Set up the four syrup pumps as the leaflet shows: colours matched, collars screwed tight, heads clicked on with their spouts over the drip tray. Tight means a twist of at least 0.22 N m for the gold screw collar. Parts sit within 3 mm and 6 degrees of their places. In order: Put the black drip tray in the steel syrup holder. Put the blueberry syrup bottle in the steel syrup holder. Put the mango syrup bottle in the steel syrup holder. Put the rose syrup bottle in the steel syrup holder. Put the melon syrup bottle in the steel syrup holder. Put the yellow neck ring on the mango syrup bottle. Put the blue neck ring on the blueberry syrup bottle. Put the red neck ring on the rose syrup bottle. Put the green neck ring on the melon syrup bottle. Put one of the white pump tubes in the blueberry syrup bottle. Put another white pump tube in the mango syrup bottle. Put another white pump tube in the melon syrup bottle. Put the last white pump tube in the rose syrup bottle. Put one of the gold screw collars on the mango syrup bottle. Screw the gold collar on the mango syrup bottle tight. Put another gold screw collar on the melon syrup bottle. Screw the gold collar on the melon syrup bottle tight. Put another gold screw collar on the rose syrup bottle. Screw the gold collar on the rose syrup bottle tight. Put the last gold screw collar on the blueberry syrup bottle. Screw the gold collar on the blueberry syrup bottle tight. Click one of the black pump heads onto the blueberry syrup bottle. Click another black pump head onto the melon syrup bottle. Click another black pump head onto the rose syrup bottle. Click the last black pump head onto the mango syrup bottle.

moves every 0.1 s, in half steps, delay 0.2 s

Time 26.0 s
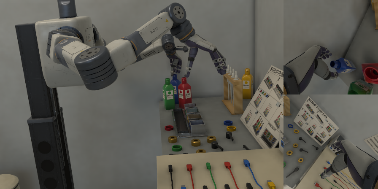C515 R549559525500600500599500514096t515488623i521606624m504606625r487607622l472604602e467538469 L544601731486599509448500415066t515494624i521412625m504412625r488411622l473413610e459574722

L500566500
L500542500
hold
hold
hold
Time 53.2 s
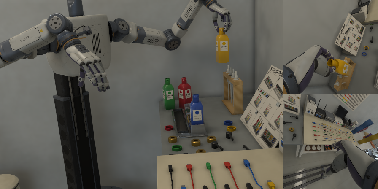C515 R456559513500600500579500438096t515488623i521606624m504606625r487607622l472604602e358538533 L602538678504600499424504565021t515472624i523437625m506436625r490457556l478458551e539550729

L448496447498532501500
L447496446498532501500
L447496446498530501500
L447496446498530501500
L446496447500530500500
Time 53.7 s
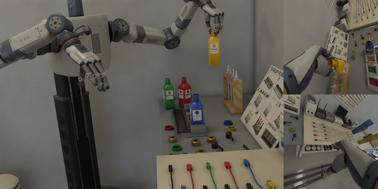C515 R456559513500600500579500438096t515488623i521606624m504606625r487607622l472604602e358538533 L587538662503600497448504585021t515472624i523436626m506436625r490457556l478458551e540549730

L447496448500530500500
L447498448498530501500
L447500446499532503500
L447506446498534501500
L450512446500536500500e510514468
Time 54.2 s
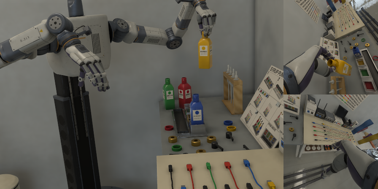C515 R456559512500600500579500438096t515488623i521606624m504606625r487607622l472604602e358538533 L575538650502600497470504595021t515472624i523436626m506436625r490457556l478458551e542549724

L454524453500538500500e506506480
L457532458500538500500
L464542466498538501500
L473550472498538501500
L480560479501538502500
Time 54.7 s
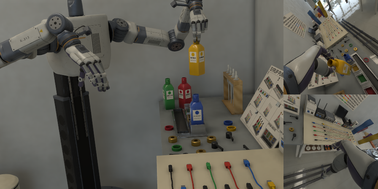C515 R456559512500600500579500438096t515488623i521606624m504606625r487607622l472604602e358538533 L560544635501600497506503600021t515472624i523436626m506436625r490457556l478458551e545551716

L484566486500536500500
L490570492500534500500t500483496
L495570496500532500500
L497572499500532500500
L498572501500530500500
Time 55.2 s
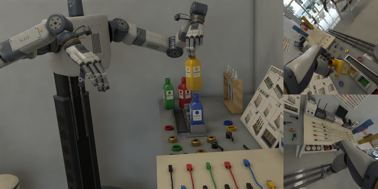C515 R456559512500600500579500438096t515488623i521606624m504606625r487607622l472604602e358538533 L555560630499600496539504592021t515472624i523437626m506436625r490457556l478458551e543560713

L500566500500528500500
L500562500500528500500
L498554501500524500500
L498546501500520500500
L498536501500516500500
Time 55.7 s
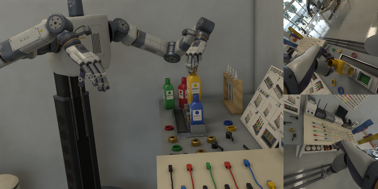C515 R456559512500600500579500438096t515488623i521606624m504606625r487607622l472604602e358538533 L555579630498600497562504578021t514472625i523437625m506436625r490457556l478458551e540567712

L500526500500512500500
L500516500500508500500
L500510500500506500500t502482495i499510497
hold
hold
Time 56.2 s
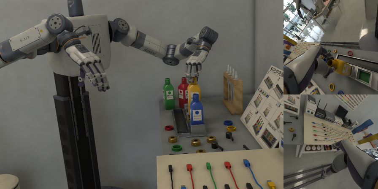C515 R456559512500600500579500438096t515488623i521606624m504606625r487607622l472604602e358538533 L555589630497600497572504570021t514472625i523437625m506436625r490457556l478458551e539570710

hold
hold
hold
hold
hold
